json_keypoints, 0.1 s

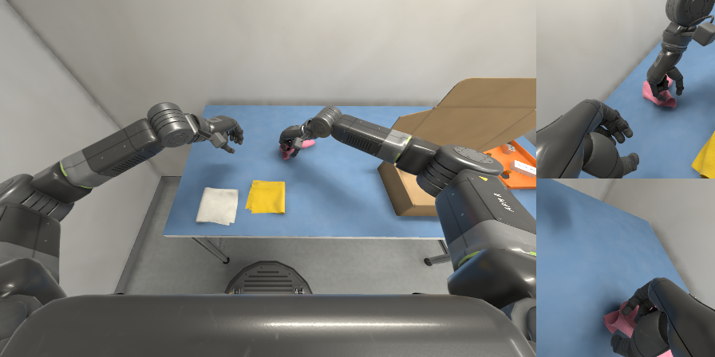R 566 -82 839, 0 0 -100, 70 72 0, 18, tips 15 24 124, 16 70 125, 6 43 75, -10 41 66, -22 39 60. L 490 107 952, 12 -18 -98, -86 48 -20, 22, tips 15 -28 124, 21 -66 125, 4 -65 125, -13 -65 122, -28 -68 109. Base. Head 0 54. Camera 84 0 1374, 55 0 -83, 0 -100 0
{"right": {"points": [566.1, -81.8, 958.7, 552.9, -95.7, 838.7, 579.3, -68.5, 838.7], "thumb": [15.0, 23.8, 124.4], "index": [15.5, 70.0, 125.2], "middle": [6.1, 43.3, 74.6], "ring": [-9.6, 40.6, 65.8], "little": [-21.6, 39.1, 59.9]}, "left": {"points": [475.3, 128.3, 1069.6, 471.9, 116.6, 948.3, 508.0, 96.5, 956.6], "thumb": [15.0, -28.2, 124.2], "index": [20.9, -65.5, 125.4], "middle": [3.8, -65.3, 125.3], "ring": [-12.8, -65.4, 121.7], "little": [-27.7, -67.7, 109.4]}, "base": [0.0, 0.0, 0.000], "head": [0.000, 0.948]}

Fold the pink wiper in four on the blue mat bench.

{"right": {"points": [566.0, -81.9, 947.7, 552.9, -95.7, 827.7, 579.3, -68.5, 827.7], "thumb": [15.1, 23.5, 124.4], "index": [15.4, 70.3, 125.2], "middle": [6.1, 43.2, 74.6], "ring": [-9.6, 40.7, 65.8], "little": [-21.4, 39.6, 59.7]}, "left": {"points": [475.1, 128.2, 1069.6, 471.7, 116.5, 948.3, 508.1, 96.2, 956.7], "thumb": [14.9, -27.7, 124.4], "index": [20.9, -66.0, 126.0], "middle": [3.8, -65.6, 125.4], "ring": [-12.7, -65.3, 121.7], "little": [-27.7, -67.4, 109.6]}, "base": [-0.1, 0.2, 0.000], "head": [0.000, 0.946]}
